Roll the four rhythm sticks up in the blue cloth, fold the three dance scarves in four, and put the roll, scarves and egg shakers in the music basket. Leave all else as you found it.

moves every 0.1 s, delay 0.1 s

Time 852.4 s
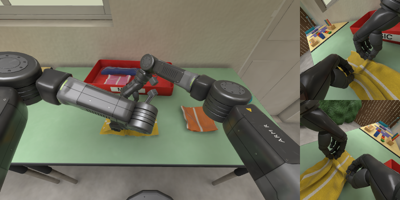C547 R479616344501598480404496474000t515542623i521556625m504555625r487552622l472554609e554567309 L476616322503598520590506456000t516457622i522443625m504442624r487446622l472444609e426546307 E500540

hold
L500499499
hold
hold
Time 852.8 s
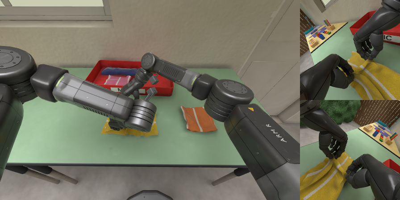C547 R479615345501598480403495475000t515542623i521556625m504555625r487552622l472554609e555566309 L476615323504598519589505455000t516457622i521443625m504442624r487446622l472444609e425543306 E500540

hold
hold
R499503498500499500500 L501503498
R498507497500498500500 L501507497500499499500
R497510496500497499500 L501510497500497499500
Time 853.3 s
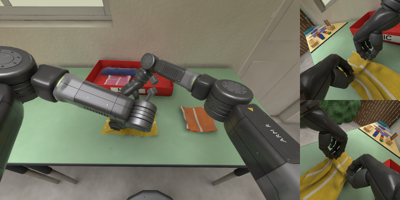C547 R478616344501598480404495474000t515542623i521556625m504555625r487552622l472554609e555566309 L476616323504598519589505455000t516457622i521443625m504442624r487446622l472444609e425543306 E500540

R498510497500496499500 L501511497500497499500
R498510497501496500500 L502511497500497499500
R498511497501496500500 L502511497500497499500
R498510497 L501510497500497500500e501514502
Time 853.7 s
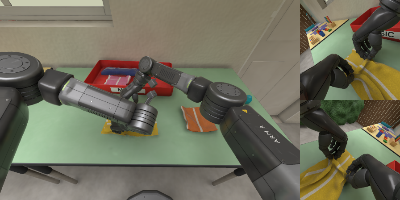C547 R478620343502598481405496469000t515542623i521556625m504555625r487552622l472554609e552568309 L477620322505598519591504459000t516457622i521443625m504442624r487446622l472444609e426547307 E500540

R499510498500498500500 L501510498500498500500e499519502
R500507499500498500500t500501500 L501507499e498516501
R500504499 L501504499500499500500e499510500
Rt500499500i499500500m500501500r500502500l500502500 Lt500496499i500504499m500501500r500499500l500499500
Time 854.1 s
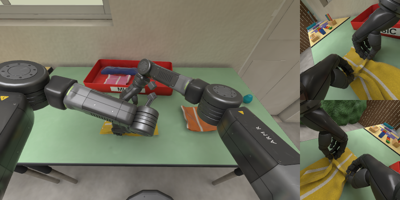C547 R477623343503598481406496466000t515542623i521556625m504555625r487552622l472554609e550570308 L477622321504598519592503461000t516457622i521443625m504442624r487446622l472444609e426552307 E500540

Rt500495501i500502500m500503500r500505500l500506500 Lt500503501i500501500m500499500r500496500l500496500
Rt500492502i500504501m500505501r500508500l500507500 L500501499t499508502i500498500m500498501r500494500l500494500
Rl500506500 Lt499509502i500497500
hold
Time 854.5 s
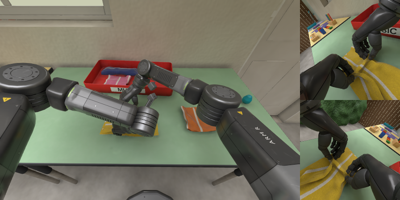C547 R477623343503598481406496466007t515537624i521558625m504558625r487558622l472560609e549570308 L477623321504598519592503462005t515462623i521442625m504441625r487442622l472440609e426553307 E500540

Rt500497500i500502500m500502500r500503500l500503500 Lt500505501i500497501m500498500r500497500l500497500
Rt500496500i500504500m500504500r500504500l500505500 Lt500504500i500496500m500496500r500496500l500496500
Rl500504500 Li500497500
hold
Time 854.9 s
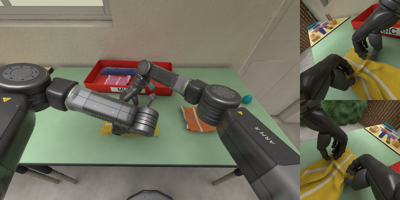C547 R477623343503598481406496466015t515532625i521562626m504562625r487562622l472565609e549570308 L477623321504598519592503462015t515468624i521438625m504438625r487438622l472436609e426553307 E500540

hold
hold
Rt500498500i500501500m500501500r500502500l500501500 Lt500503500i500497500m500497500r500497500l500497500
Rt500496500i500504500m500504500r500504500l500504500 Lt500504500i500496500m500496500r500496500l500496500
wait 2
